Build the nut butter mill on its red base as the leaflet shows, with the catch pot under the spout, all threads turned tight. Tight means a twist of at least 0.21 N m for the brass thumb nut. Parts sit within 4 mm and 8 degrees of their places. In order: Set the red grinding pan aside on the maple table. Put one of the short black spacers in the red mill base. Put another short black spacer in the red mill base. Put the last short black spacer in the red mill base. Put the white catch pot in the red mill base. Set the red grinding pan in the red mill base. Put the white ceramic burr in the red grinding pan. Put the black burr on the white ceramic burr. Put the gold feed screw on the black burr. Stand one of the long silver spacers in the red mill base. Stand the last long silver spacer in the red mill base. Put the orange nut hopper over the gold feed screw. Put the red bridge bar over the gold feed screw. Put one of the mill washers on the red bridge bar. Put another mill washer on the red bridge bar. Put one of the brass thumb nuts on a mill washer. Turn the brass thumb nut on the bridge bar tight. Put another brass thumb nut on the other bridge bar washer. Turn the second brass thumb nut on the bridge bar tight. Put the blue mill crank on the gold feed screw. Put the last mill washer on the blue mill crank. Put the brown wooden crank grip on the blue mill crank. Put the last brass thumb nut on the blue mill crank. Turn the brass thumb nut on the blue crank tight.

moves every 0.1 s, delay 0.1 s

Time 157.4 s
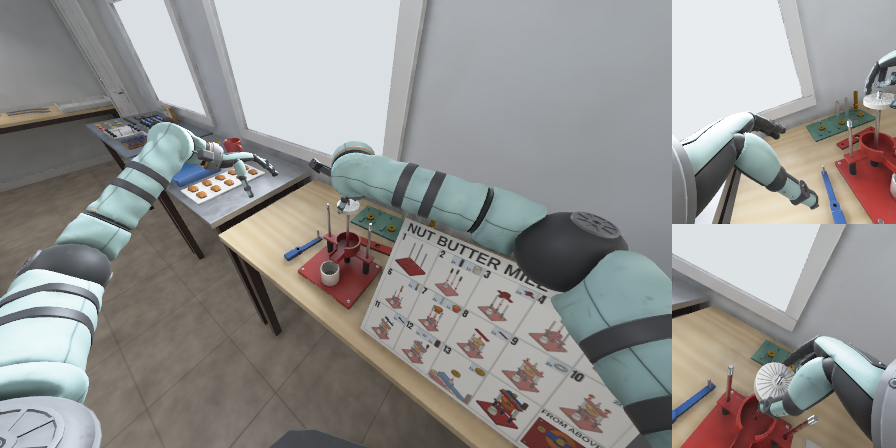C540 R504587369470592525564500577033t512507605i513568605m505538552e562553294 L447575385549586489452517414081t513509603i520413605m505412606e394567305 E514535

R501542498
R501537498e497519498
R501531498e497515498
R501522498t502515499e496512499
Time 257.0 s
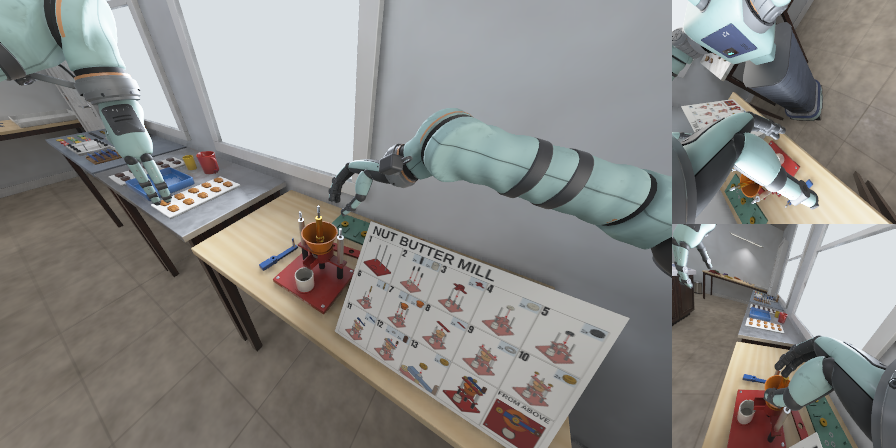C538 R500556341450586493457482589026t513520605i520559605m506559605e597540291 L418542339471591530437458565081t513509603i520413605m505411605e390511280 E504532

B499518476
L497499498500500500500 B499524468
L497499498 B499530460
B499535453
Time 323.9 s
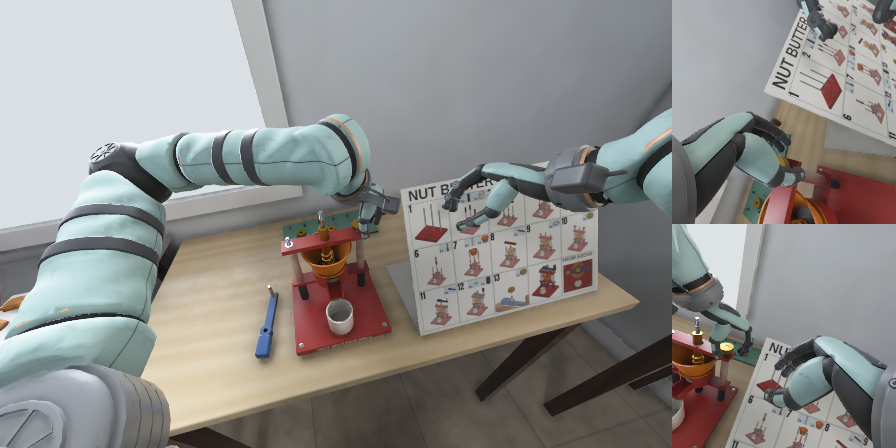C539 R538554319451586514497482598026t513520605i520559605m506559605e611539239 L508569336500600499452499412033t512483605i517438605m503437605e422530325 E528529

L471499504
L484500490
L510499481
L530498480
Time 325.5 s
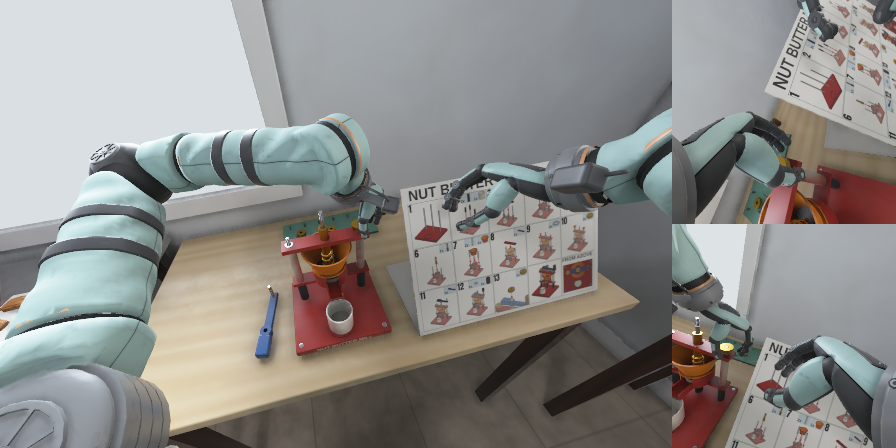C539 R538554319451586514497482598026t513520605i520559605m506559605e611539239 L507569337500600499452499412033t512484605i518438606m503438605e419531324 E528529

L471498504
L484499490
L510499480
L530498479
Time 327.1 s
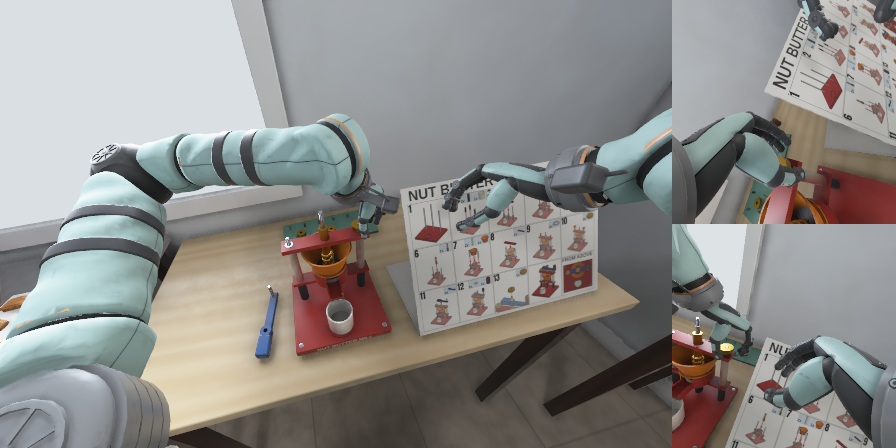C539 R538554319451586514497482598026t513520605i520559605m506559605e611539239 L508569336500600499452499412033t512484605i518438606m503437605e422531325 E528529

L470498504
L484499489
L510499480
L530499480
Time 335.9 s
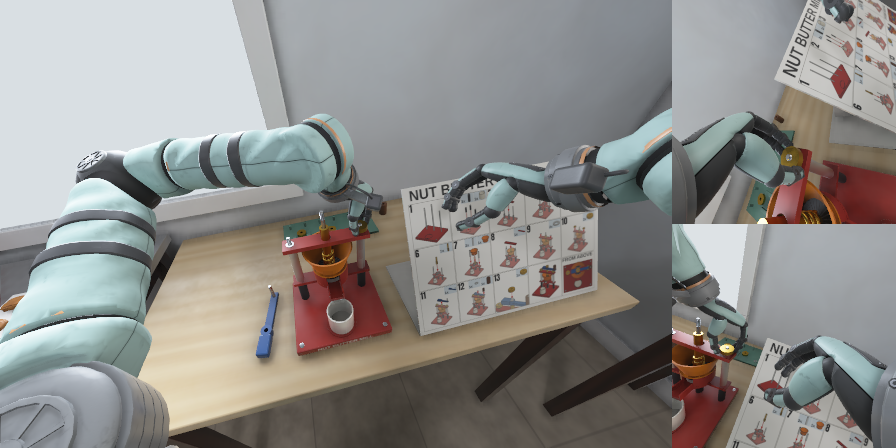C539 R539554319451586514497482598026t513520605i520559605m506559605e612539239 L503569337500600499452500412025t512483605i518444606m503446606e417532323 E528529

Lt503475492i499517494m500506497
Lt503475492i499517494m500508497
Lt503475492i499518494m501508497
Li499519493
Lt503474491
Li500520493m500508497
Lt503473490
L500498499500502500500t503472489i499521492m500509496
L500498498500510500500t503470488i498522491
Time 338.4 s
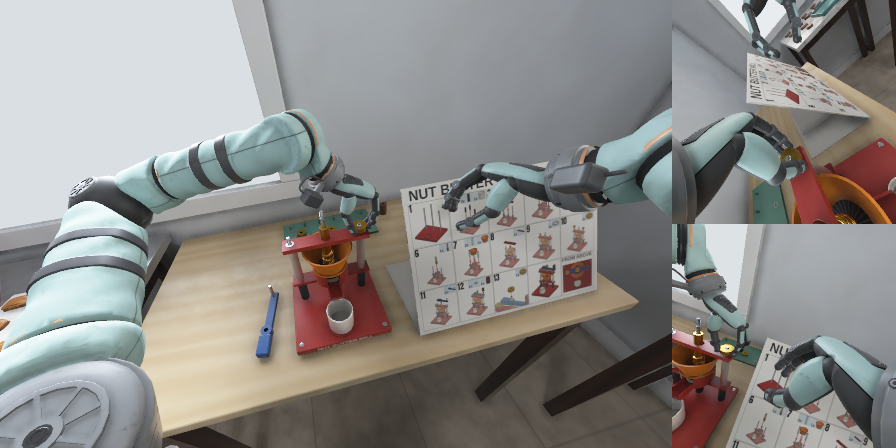C539 R539554319451586514497482598026t513520605i520559605m506559605e612539239 L504569336500600499406500467021t519479604i517446606m503445605e409540322 E528529

Lt499502500i500498500m500498500
Lt498505500i500494500m500494500
Lt495506500i500492500m500494500
Lt495504500i500494500m501495500
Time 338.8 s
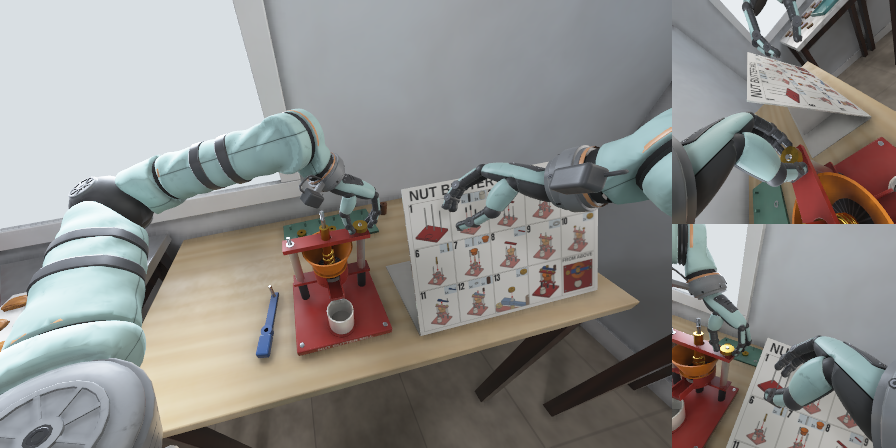C539 R539554319451586514497482598026t513520605i520559605m506559605e612539239 L504569337500600499406500467028t518482604i517441606m503441605e410540321 E528529

Lt496501500i500498500
Lt498499500
hold
Lt499499500
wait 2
L500498498500497500500
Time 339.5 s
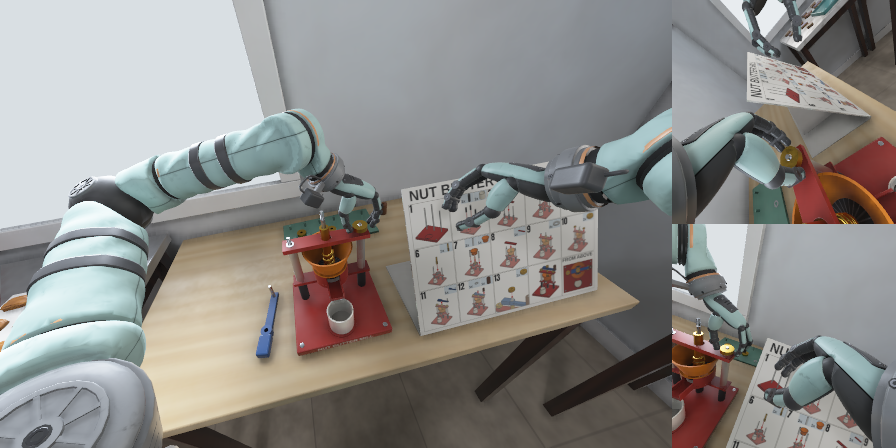C539 R539554319451586514497482598026t513520605i520559605m506559605e612539239 L504569336500600499406500466034t513484604i517438606m504438606e410540321 E528529

L500498499500493500500
L500498499501490500500
L500498499501487500500
L500499499500484500500
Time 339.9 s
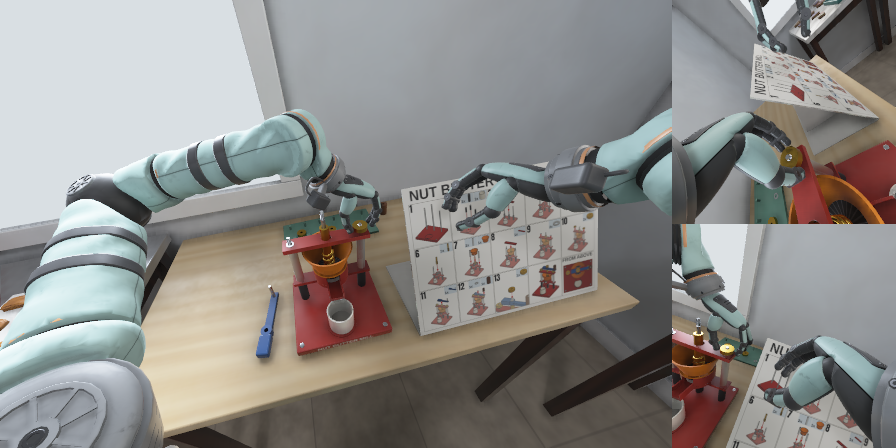C539 R539554319451586514497482598026t513520605i520559605m506559605e612539239 L504569337500600500410500456033t513484604i517438606m504438606e410539321 E528529

L500499499500483500500
L500498499500483500500
L500498499500483500500
L500498499500482500500
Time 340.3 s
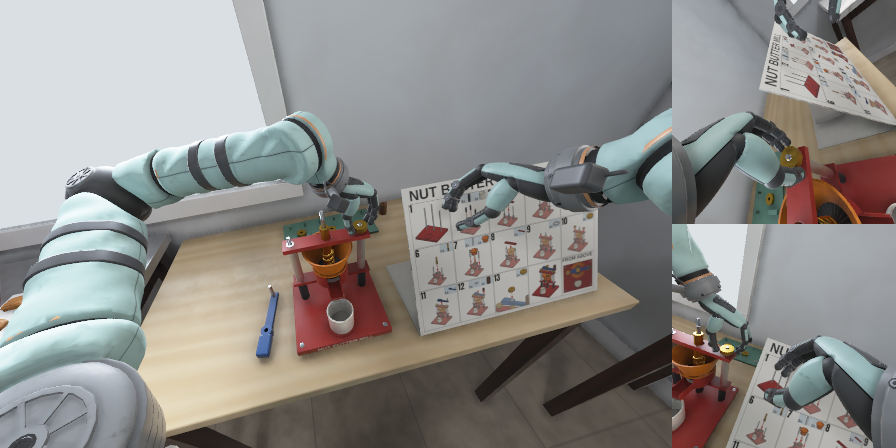C539 R539554319451586514497482598026t513520605i520559605m506559605e612539239 L503569337500600499425500434033t513484604i517438606m504438606e411536322 E528529

L500498499501482501500
L500498499501484501500
L500499499500486500500
L500499499500489500500
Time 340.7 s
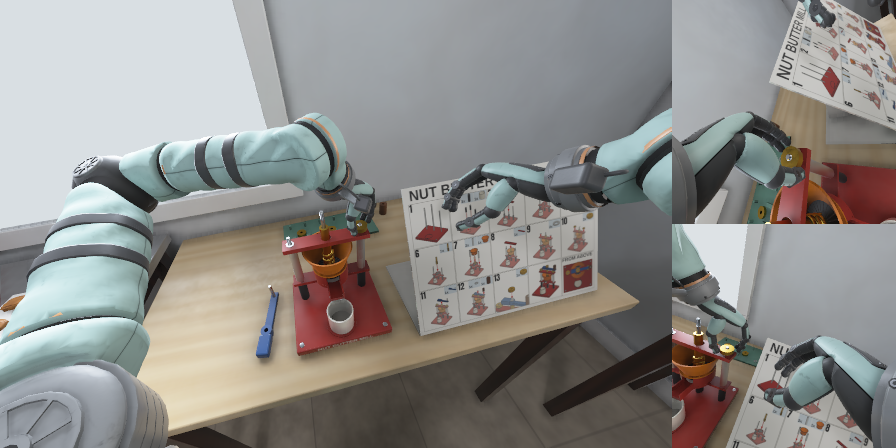C539 R539554319451586514497482598026t513520605i520559605m506559605e612539239 L503569337500600500444500417033t513484604i517438606m504438606e415533323 E528529

L500498499500493500500
L500498498500496500500
hold
hold
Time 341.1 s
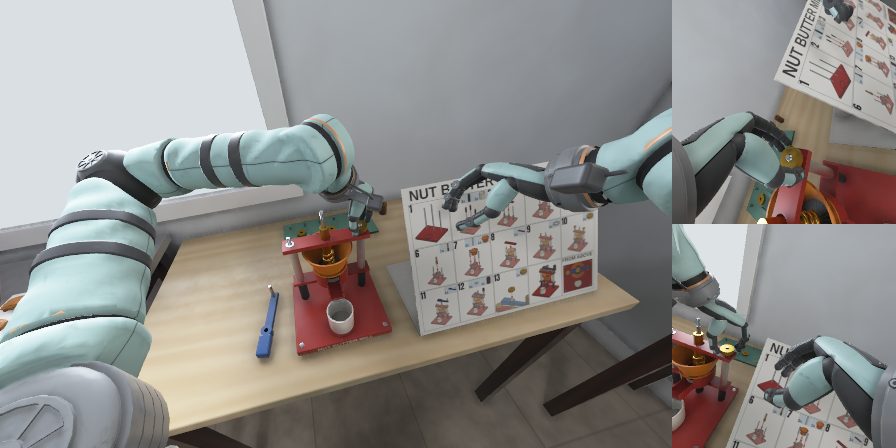C539 R539554319451586514497482598026t513520605i520559605m506559605e612539239 L504569337500600500452500412034t513484604i517438606m504438606e418532323 E528529

hold
Lt500495500i501507500m500506500
hold
Li500507499
Lt500501500i500507500m500506500
Li500502500m500506500
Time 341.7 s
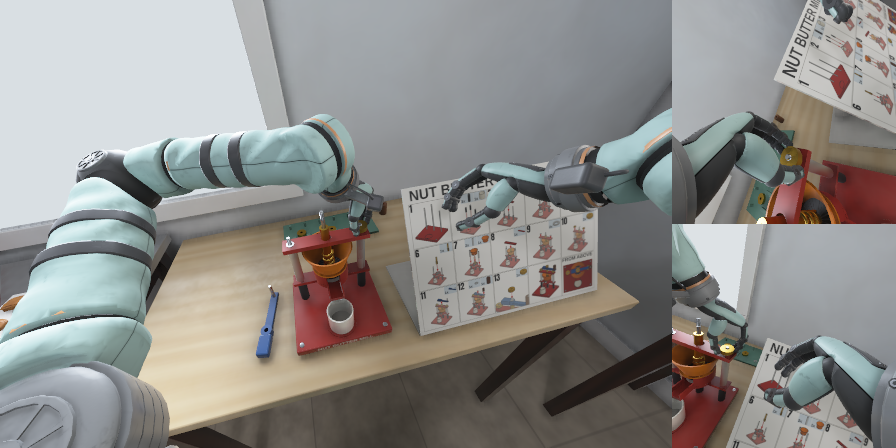C539 R539554319451586514497482598026t513520605i520559605m506559605e612539239 L504569337500600500452500412025t513482605i518444606m504444606e418532324 E528529

Lm500504500
L499499499t501485497i499509497m500503498
Lt503472491i499517493m500506496
Lt503471490i499517493m500507496
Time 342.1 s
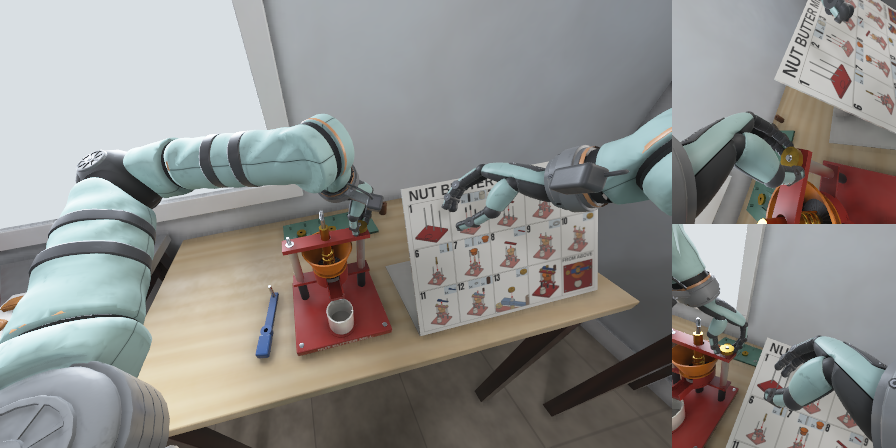C539 R538554319451586514497482598026t513520605i520559605m506559605e612539239 L503569337500600500452500412022t513481604i518446605m503446605e417532323 E528529

Lt503475492i499516494
L500498499
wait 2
L500498499500509500500
L500498499500518500500
L499498498500521500500
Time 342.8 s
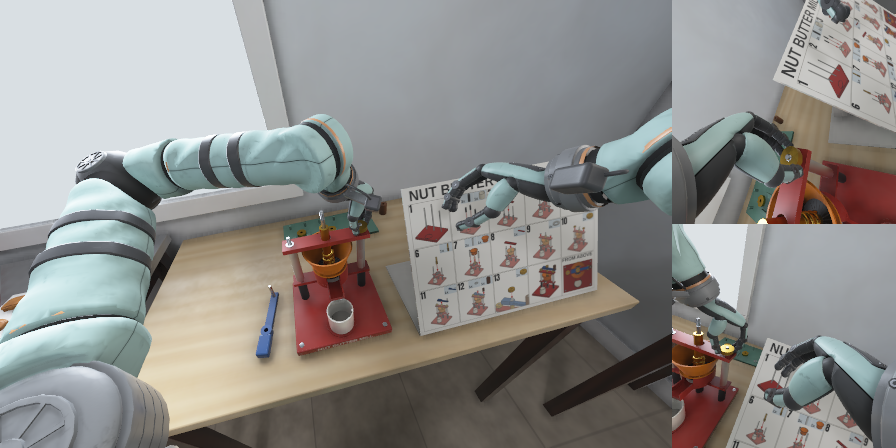C539 R539554319451586514497482598026t513520605i520559605m506559605e612539239 L503569337500600500447500415021t513480604i518446605m503446605e416533323 E528529

L500498498500522500500t501474491i499518493
L500498498500522500500t499472489i499521491m501507497
L500498498500520499500t498469487i500523490m501508497
L501498498500513499500t497468486i501525489
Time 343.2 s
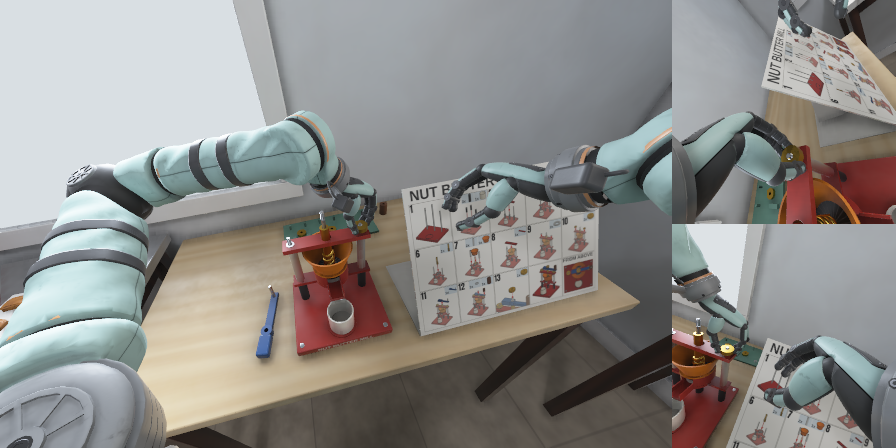C539 R539554319451586514497482598026t513520605i520559605m506559605e612539239 L503569337500600500423499436020t518479604i516445605m503447604e412536321 E528529

hold
Lt495469486
hold
L501498497500501501500t494469486
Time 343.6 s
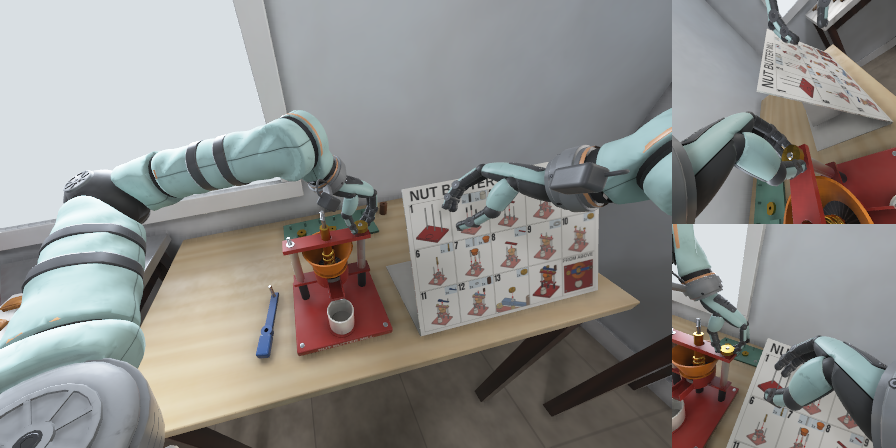C539 R539554319451586514497482598026t513520605i520559605m506559605e612539239 L503569337501600499417500445019t519478604i516445605m503448605e410537321 E528529

L501498497500507501500
L501498498500514500500t493469486
L500498498500516500500
L501498498500515500500
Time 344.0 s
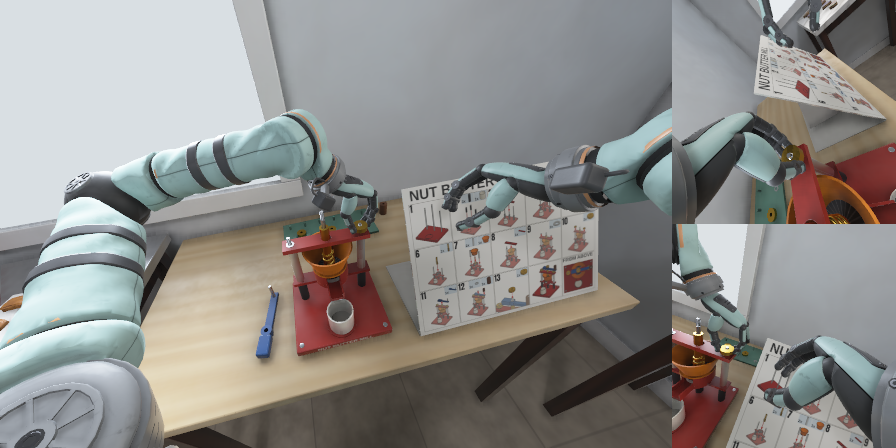C539 R539554319451586514497482598026t513520605i520559605m506559605e612539239 L503569337500600499411500454019t517479604i516445605m503448605e410538321 E528529

L501498498500510500500t494469486
hold
hold
L501498498500508500500t493469486
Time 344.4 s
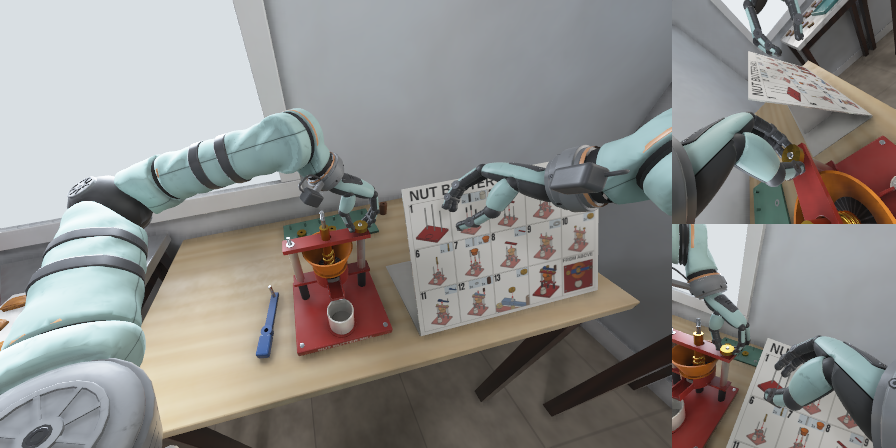C539 R539554319451586514497482598026t513520605i520559605m506559605e612539239 L503569337500600500406500466020t516479604i516445606m503448605e410540321 E528529

L501498498500515500500
L500498498500517500500
L501498498500516500500
L501498497500510500500t493469486
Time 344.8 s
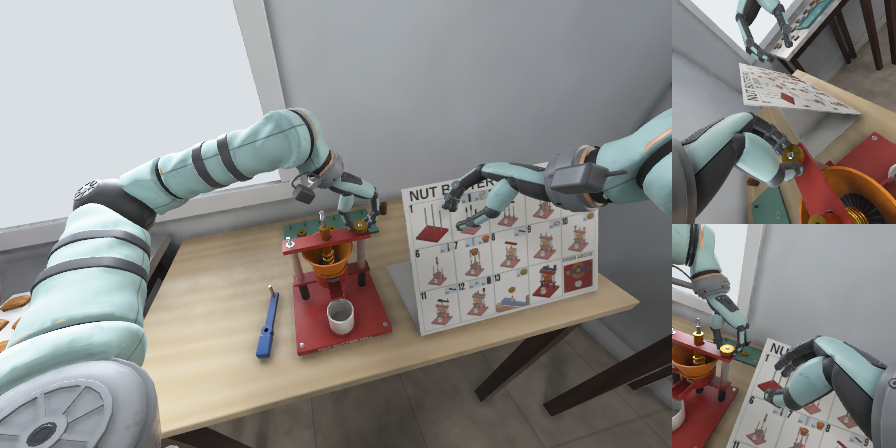C539 R539554319451586514497482598026t513520605i520559605m506559605e612539239 L503569337500600499402500482020t515479604i516444606m503448605e410542322 E528529

hold
hold
Lt498476492i501520493m501505498
Lt497491498i501507498m500502499
Lt500501500i499500500m500499500
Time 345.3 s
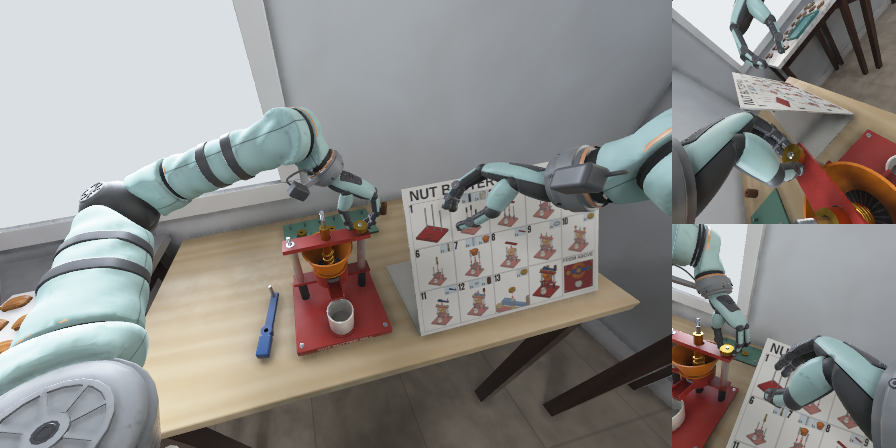C539 R538554319451586514497482598026t513520605i520559605m506559605e612539239 L503569337500600499401500490020t515479604i517444606m503448605e410542322 E528529

Lt499501500i499499500m500498500
Lt499501500i499498500m500498500
Lt499502500i500498500m500498500
Lt499504500i500495500m500493500
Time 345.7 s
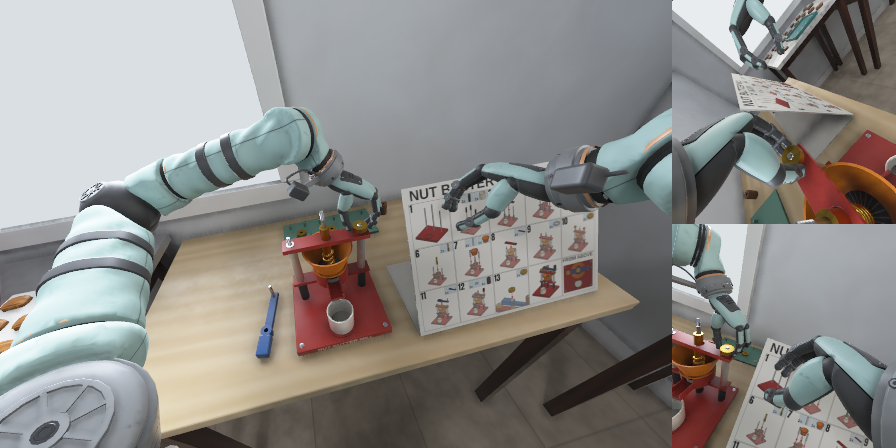C539 R538554319451586514497482598026t513520605i520559605m506559605e612539239 L503569337500600499400500490026t515482604i516442606m503445605e410543322 E528529

Lt498506500i501494500m501490500
Lt498503500i501496499
Lt498501500m500496500
Lt499499500i501500500
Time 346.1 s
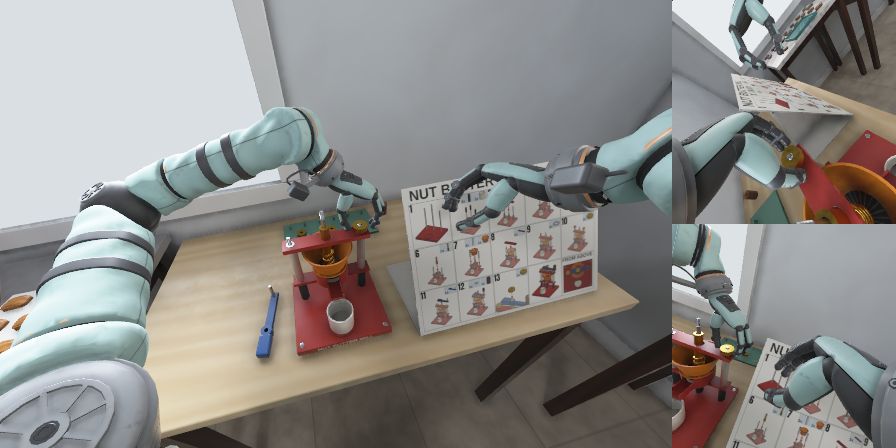C539 R539554319451586514497482598026t513520605i520559605m506559605e612539239 L503569337500600499400500491037t514486604i517437605m504436605e411543322 E528529

Li501500500
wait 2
L500499498t500498500i500501500
L500499497t500492499i500505500m500502500
Lt500497500i500501500m500501500
Lt500492499i500505500m500503500
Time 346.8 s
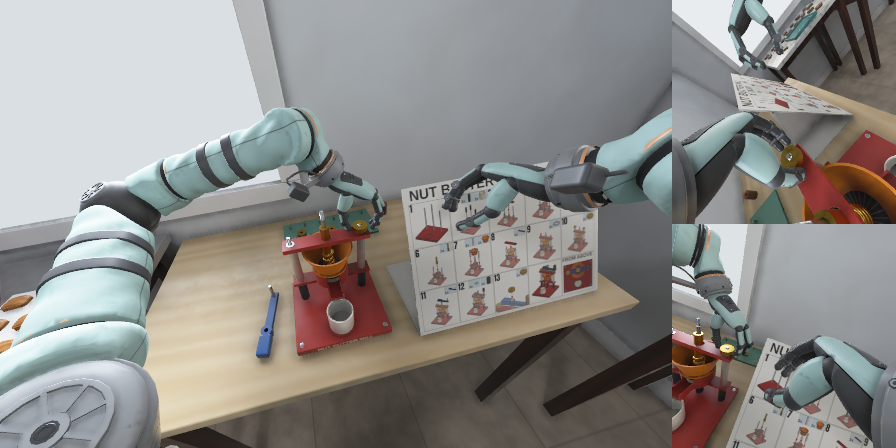C539 R539554319451586514497482598026t513520605i520559605m506559605e612539239 L503569337500600499400500491034t513483604i518438605m503436605e410543322 E528529

Lt500502500i500498500m500501500
Lt499503500
L500498497
L496498488t500502500i500499500
L492497483
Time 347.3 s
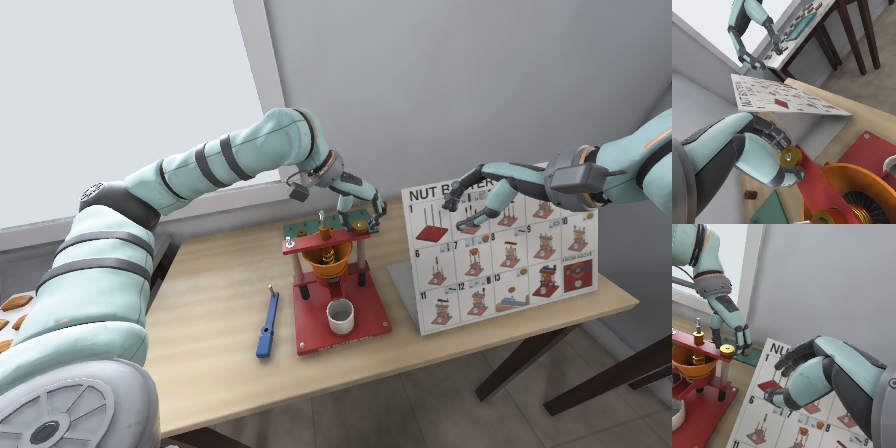C539 R539554319451586514497482598026t513520605i520559605m506559605e612539239 L503569336500600499400500491033t513483604i518438605m503438605e410543322 E528529

L492497504
L495498527t500499500
L506499525m500505499
L515500509i499504500
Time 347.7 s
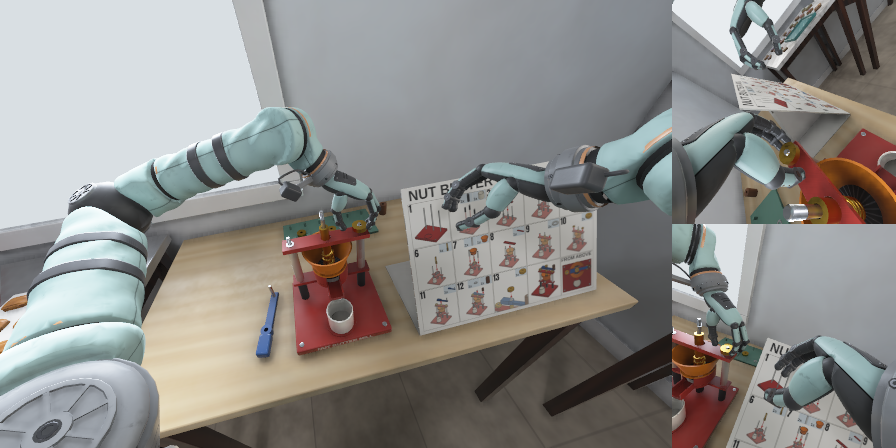C539 R539554319451586514497482598026t513520605i520559605m506559605e612539240 L501569338500600499400500491036t513484604i518434606m503436605e408543322 E528529

L514499484m500501500
L507498465501500500500
L494497470
L485497488t505495500m500499500
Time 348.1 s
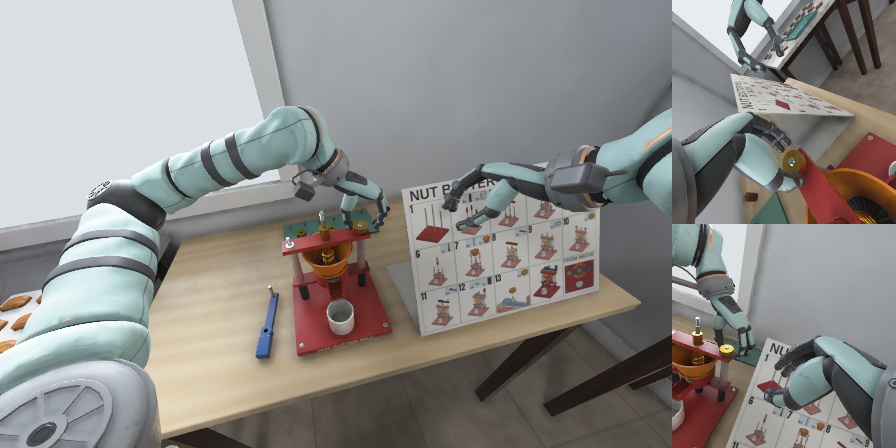C539 R538554319451586514497483598026t513520605i520559605m506559605e612539238 L505569334500600499400500491037t509487604i518438606m503438605e412542322 E528529

L486499515t501499500
L493500534
L505500528m500504499
L515500509
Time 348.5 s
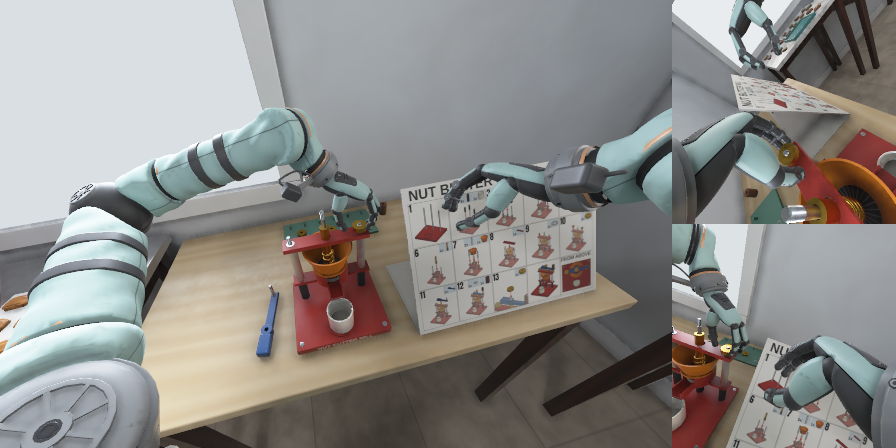C539 R539554319451586514497482598026t513520605i520559605m506559605e612539240 L501569340500600499400500491035t513483604i518436606m503436605e410543323 E528529

L514498483m500501500
L507497466
L498497480
L493498504t504495500
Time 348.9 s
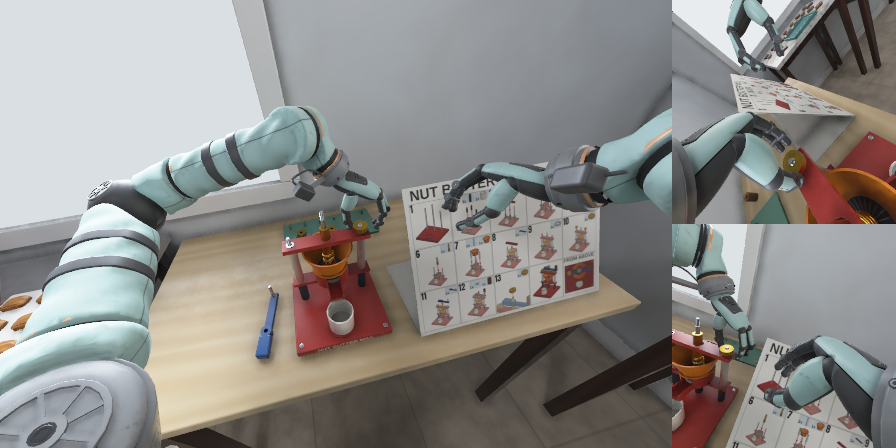C539 R538554319451586514497482598026t513520605i520559605m506559605e612539239 L506569334500600500400500491037t509488604i518438606m504438605e412542322 E528529

L494500511
hold
L499499500
hold
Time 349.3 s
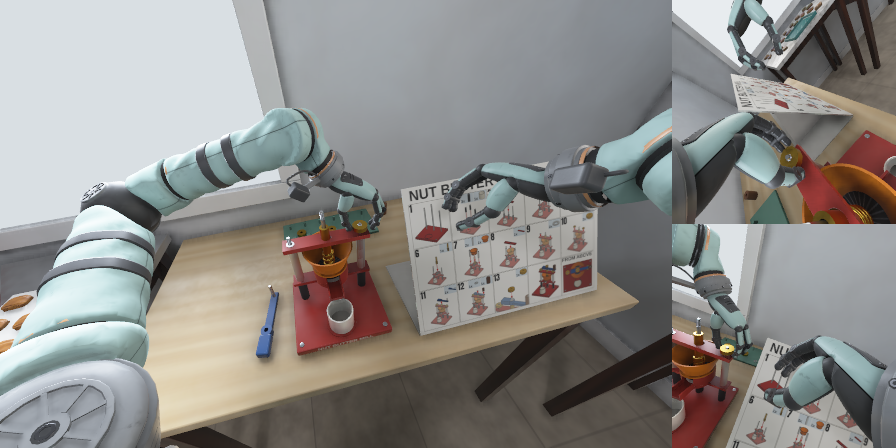C539 R539554319451586514497482598026t513520605i520559605m506559605e612539239 L504569337500600500400500491033t513483604i518438606m503438605e411543322 E528529

hold
hold
L496498488
L492498483
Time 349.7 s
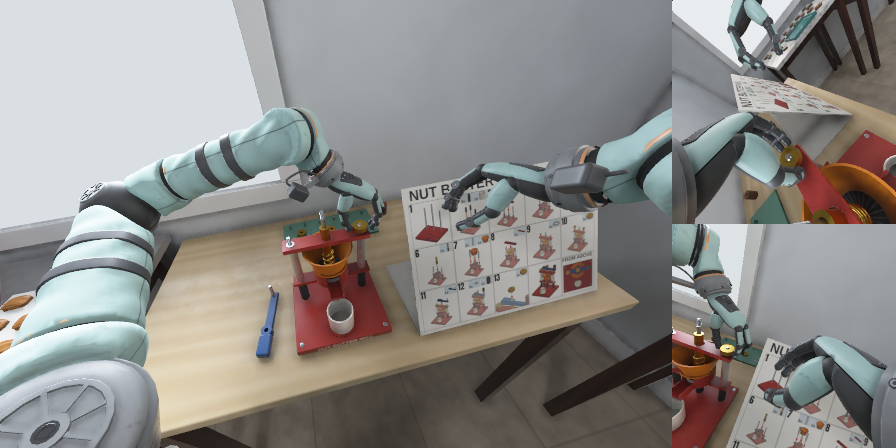C539 R539554319451586514497482598026t513520605i520559605m506559605e612539239 L503569336500600500400500491033t513483604i518438606m503438605e410543322 E528529

L492498504
L495498527
L506499525m500505499
L515500509
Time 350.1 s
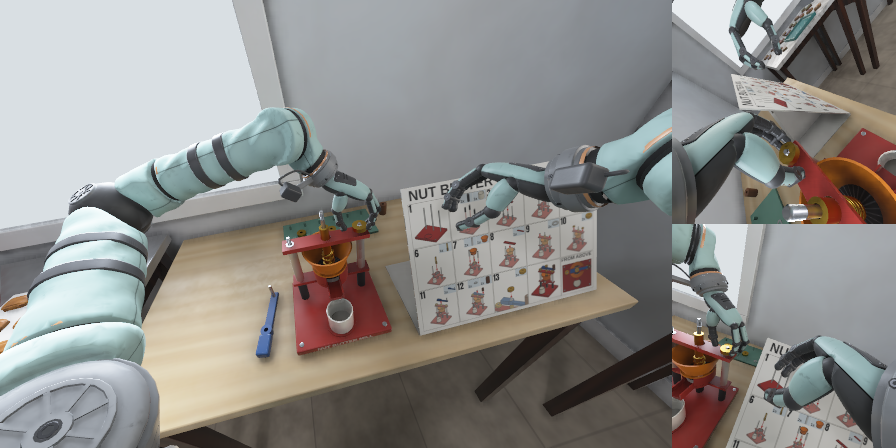C539 R539554319451586514497482598026t513520605i520559605m506559605e612539240 L501569339500600500400500491035t513483604i518434606m503436605e408543322 E528529

L514499484
L507497465
L494497470t502498500
L485497488t504495500
